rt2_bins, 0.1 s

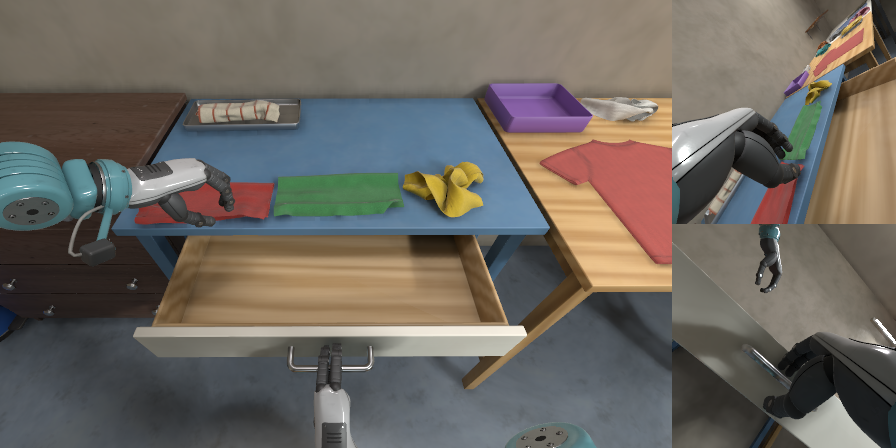R 358 11 698, 86 -1 -50, 50 0 86, 44, tips 15 17 124, 21 76 125, 4 76 125. L 529 190 906, 24 -24 -94, -67 66 -34, 20, tips 15 -29 124, 21 -64 125, 4 -64 125. Base. Head 0 49. Camera 184 0 1269, 66 0 -75, 0 -100 0

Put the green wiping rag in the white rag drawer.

0 125 128 130 128 130 133 137 128 128 128 128 128 128 128 128 128 128 128 128 128 128 128 180 128 133 128 128 123 128 128 123 128 128 128 128 128 128
